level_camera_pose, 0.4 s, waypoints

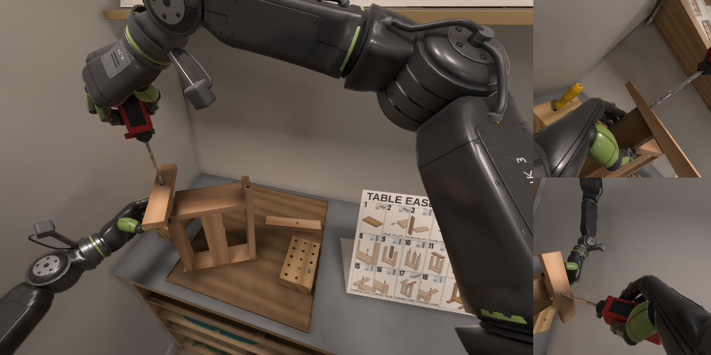R -236 147 375, -30 71 63, -86 8 -50, 35, tips 14 21 124, 20 72 125, 4 71 125, -13 69 121, -28 68 109. L -243 387 363, 97 0 22, 22 1 -97, 53, tips 15 -14 124, 21 -82 125, 3 -82 126, -12 -82 122, -27 -77 109. Base. Head -13 38. Camera 639, 0 61 79, 100 0 0
R441537344470571563414508450035t500500500i500500500m500500500r500500500l500500500 L439597341597500522522501403053t500500500i500500500m500500500r500500500l500500500 B500500500 E500500

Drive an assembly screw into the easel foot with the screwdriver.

R441539344471572563414508451020t508557466i501467488m501483494r501491497l501498500 L439597341597500522522501403038t505448479i499530493m501518496r501509499
